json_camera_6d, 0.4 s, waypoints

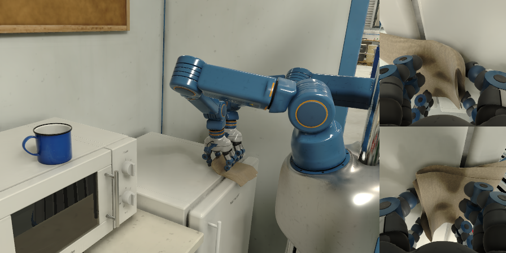R 156 119 1406, -3 99 14, 88 9 -46, 55, tips 0 -41 117, 15 38 118, -15 36 119. L 115 140 1335, 11 92 37, -86 -10 49, 54, tips 0 40 117, 15 -36 118, -16 -38 118. Camera 1426, 5 -95 -31
{"right": {"position": [0.156, 0.119, 1.406], "rotation": [0.473, -0.112, 0.874, 0.881, 0.091, -0.465], "gripper": 0.055, "thumb": [0.000, -0.041, 0.117], "index": [0.015, 0.038, 0.118], "middle": [-0.015, 0.036, 0.119]}, "left": {"position": [0.115, 0.140, 1.335], "rotation": [-0.491, 0.377, -0.785, -0.864, -0.098, 0.493], "gripper": 0.054, "thumb": [0.000, 0.040, 0.117], "index": [0.015, -0.036, 0.118], "middle": [-0.016, -0.038, 0.118]}}

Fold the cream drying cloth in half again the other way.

{"right": {"position": [0.189, 0.084, 1.436], "rotation": [0.477, -0.110, 0.872, 0.874, 0.164, -0.457], "gripper": 0.065, "thumb": [0.000, -0.045, 0.116], "index": [0.015, 0.043, 0.117], "middle": [-0.016, 0.044, 0.117]}, "left": {"position": [0.097, 0.131, 1.276], "rotation": [-0.489, 0.322, -0.811, -0.872, -0.148, 0.467], "gripper": 0.065, "thumb": [0.000, 0.045, 0.116], "index": [0.015, -0.044, 0.117], "middle": [-0.016, -0.042, 0.118]}}
